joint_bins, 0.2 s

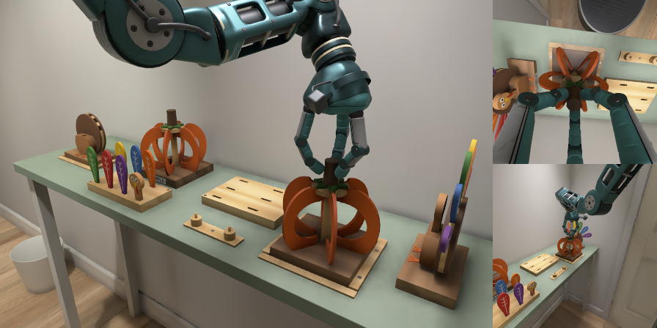R joints 15 27 75 -40 -100 -97, 494 -185 165, 0 0 -100, 29 96 0, 23, tips 0 -21 151, 16 9 151, -17 10 151. Torso joints 830. Base. Camera 18 -446 381, 68 63 -37, 68 -73 -1

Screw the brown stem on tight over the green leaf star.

132 112 154 148 170 57 44 128 128 128 130 129 128 127 129 128 128 128 128 128
